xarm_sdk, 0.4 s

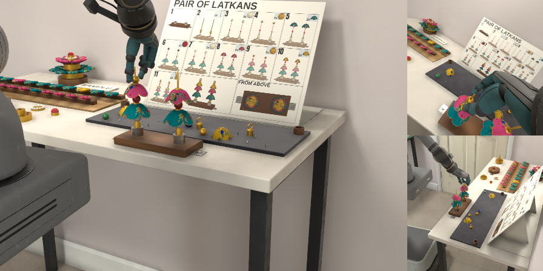R 469 -21 140, 2 31 -95, 99 -13 -2, 14, tips 13 20 105, 13 57 105, 5 36 60. Camera -422 -512 344, 89 35 -31, 36 -93 0
arm.set_servo_cartesian([469.0, -21.1, 140.1, -178.5, -17.9, 81.9])
arm.set_gripper_position(153)
arm.move_thumb(12.7, 19.6, 105.0)
arm.move_index(13.3, 57.2, 105.5)
arm.move_middle(5.4, 36.2, 59.6)

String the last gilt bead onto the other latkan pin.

arm.set_servo_cartesian([475.3, -51.4, 144.5, -178.6, -17.8, 84.0])
arm.set_gripper_position(158)
arm.move_thumb(12.9, 18.8, 105.0)
arm.move_index(13.2, 58.4, 105.5)
arm.move_middle(5.4, 36.2, 61.5)
